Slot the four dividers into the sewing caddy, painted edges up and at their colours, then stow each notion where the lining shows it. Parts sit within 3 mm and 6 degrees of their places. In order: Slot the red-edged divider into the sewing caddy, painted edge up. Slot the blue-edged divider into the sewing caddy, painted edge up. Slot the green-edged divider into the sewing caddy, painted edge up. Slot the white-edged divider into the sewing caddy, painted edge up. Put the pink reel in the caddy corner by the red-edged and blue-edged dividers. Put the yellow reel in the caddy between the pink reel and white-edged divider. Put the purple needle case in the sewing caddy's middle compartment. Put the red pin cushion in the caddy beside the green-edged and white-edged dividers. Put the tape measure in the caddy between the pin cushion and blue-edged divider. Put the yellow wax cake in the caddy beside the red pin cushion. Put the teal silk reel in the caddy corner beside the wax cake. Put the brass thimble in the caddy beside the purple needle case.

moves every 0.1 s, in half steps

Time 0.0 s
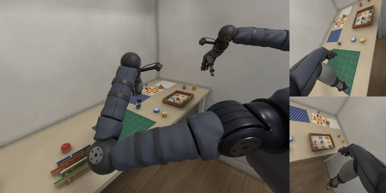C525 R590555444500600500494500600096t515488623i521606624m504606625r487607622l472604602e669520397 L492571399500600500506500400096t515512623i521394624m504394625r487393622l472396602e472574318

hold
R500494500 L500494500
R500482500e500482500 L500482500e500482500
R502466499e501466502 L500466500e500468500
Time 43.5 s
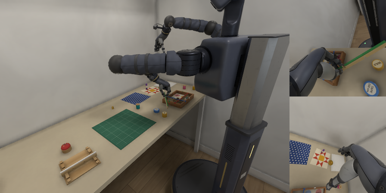C525 R531533536500600500454500589096t515488623i521606624m504606625r487607622l472604602e622499525 L537606483507600499400507505000t515461625i525446626m506445626r490457556l478458551e468533422

Re501502502 L580498593500546500500e558510655
L581498595502546499500e574516643
L582500592502546499500e590522635
L579500592503546501500e605522625
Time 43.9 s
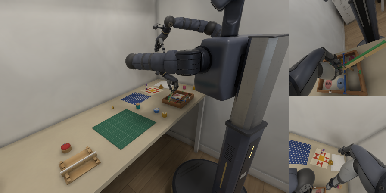C525 R531533536500600500454500589096t515488623i521606624m504606625r487607622l472604602e622499525 L555606504506600497409507540000t515461625i525446626m506445626r490457556l478458551e484536454

L576502591503544501500e615516611
L572508584501540502500e624520595
L556522564501532502500e608526566
L537534543502520499500e581528540
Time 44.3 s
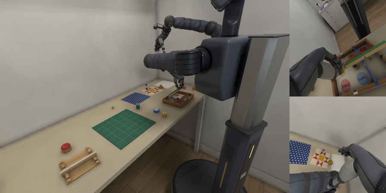C525 R531533536500600500454500589096t515488623i521606624m504606625r487607622l472604602e622499525 L569609520505600495423507563000t515461625i525446626m506445626r490457556l478458551e510541475

L516534521500510500500
L503526505
L498514501503500501500
hold
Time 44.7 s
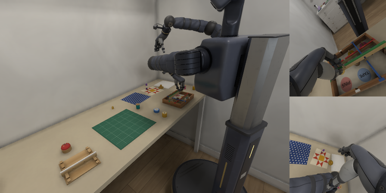C525 R531533536500600500454500589096t515488623i521606624m504606625r487607622l472604602e622499525 L570614522505600496425507566000t515461625i525446626m506445626r490457556l478458551e517545477

hold
hold
L500502500
L498508501498498501500
L498510501497496502500
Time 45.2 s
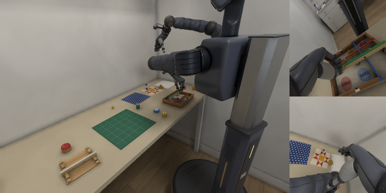C525 R531533536500600500454500589096t515488623i521606624m504606625r487607622l472604602e622499525 L570615522505600495424507565000t515461625i525446626m506445626r490457556l478458551e517546477

L499510503
L501510502499498503500
L501512502498498504500e511516502
L501510502495500503500e517524501
